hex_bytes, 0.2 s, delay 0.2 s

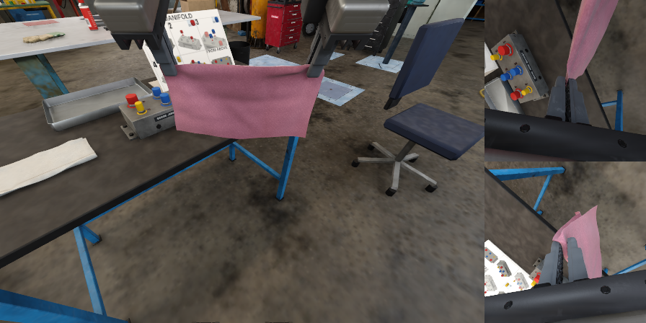R 119 106 332, 0 90 43, 0 43 -90, 8. L -121 106 332, 0 91 42, 0 42 -91, 3. Base. Head 0 45. Camera 383, 0 70 71, 100 0 0

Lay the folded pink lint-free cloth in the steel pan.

7F87FD7F9800800800F5A7F7801808800800800F4BAA582294F800800
